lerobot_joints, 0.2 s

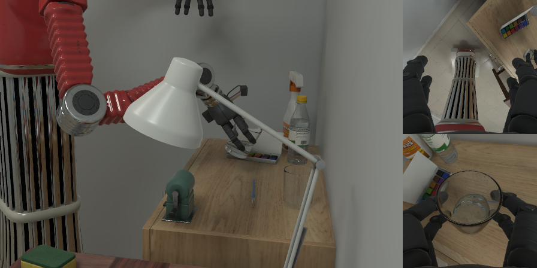R joints -12 32 11 116 26 -64 125, 463 -442 122, 65 -8 -76, -39 -89 -25, 66, tips 18 -42 146, 18 40 147, -18 40 146, -18 -41 146. L joints 104 0 -84 61 -81 102 -28, 544 -54 458, 0 0 -100, 0 -100 0, 126, tips 18 74 147, 18 -74 147, -18 -74 147, -18 74 147. Torso joints 573. Camera -424 -1501 487, 55 79 -25, 82 -57 2
{"right_j1.pos": -12.2, "right_j2.pos": 31.9, "right_j3.pos": 10.9, "right_j4.pos": 115.7, "right_j5.pos": 26.0, "right_j6.pos": -64.5, "right_j7.pos": 124.6, "right_grip.pos": 53, "right_thumb_x.pos": 18.4, "right_thumb_y.pos": -41.8, "right_thumb_z.pos": 146.2, "right_index_x.pos": 18.4, "right_index_y.pos": 40.4, "right_index_z.pos": 146.6, "right_middle_x.pos": -18.4, "right_middle_y.pos": 40.4, "right_middle_z.pos": 146.3, "right_ring_x.pos": -18.4, "right_ring_y.pos": -40.9, "right_ring_z.pos": 146.2, "left_j1.pos": 103.7, "left_j2.pos": 0.3, "left_j3.pos": -83.7, "left_j4.pos": 60.7, "left_j5.pos": -81.4, "left_j6.pos": 101.9, "left_j7.pos": -27.9, "left_grip.pos": 100, "left_thumb_x.pos": 18.4, "left_thumb_y.pos": 74.0, "left_thumb_z.pos": 146.6, "left_index_x.pos": 18.4, "left_index_y.pos": -74.1, "left_index_z.pos": 146.5, "left_middle_x.pos": -18.4, "left_middle_y.pos": -74.1, "left_middle_z.pos": 146.5, "left_ring_x.pos": -18.4, "left_ring_y.pos": 74.1, "left_ring_z.pos": 146.5, "t1.pos": 572.6}

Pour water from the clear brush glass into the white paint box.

{"right_j1.pos": -19.0, "right_j2.pos": 31.5, "right_j3.pos": 16.0, "right_j4.pos": 117.8, "right_j5.pos": 22.1, "right_j6.pos": -60.3, "right_j7.pos": 125.8, "right_grip.pos": 41, "right_thumb_x.pos": 18.4, "right_thumb_y.pos": -23.7, "right_thumb_z.pos": 143.6, "right_index_x.pos": 18.4, "right_index_y.pos": 6.7, "right_index_z.pos": 137.8, "right_middle_x.pos": -18.4, "right_middle_y.pos": 6.9, "right_middle_z.pos": 138.6, "right_ring_x.pos": -18.4, "right_ring_y.pos": -6.9, "right_ring_z.pos": 138.0, "left_j1.pos": 103.7, "left_j2.pos": 0.4, "left_j3.pos": -83.7, "left_j4.pos": 60.8, "left_j5.pos": -81.4, "left_j6.pos": 101.8, "left_j7.pos": -27.9, "left_grip.pos": 100, "left_thumb_x.pos": 18.4, "left_thumb_y.pos": 74.0, "left_thumb_z.pos": 146.6, "left_index_x.pos": 18.4, "left_index_y.pos": -74.1, "left_index_z.pos": 146.5, "left_middle_x.pos": -18.4, "left_middle_y.pos": -74.1, "left_middle_z.pos": 146.5, "left_ring_x.pos": -18.4, "left_ring_y.pos": 74.1, "left_ring_z.pos": 146.5, "t1.pos": 572.4}
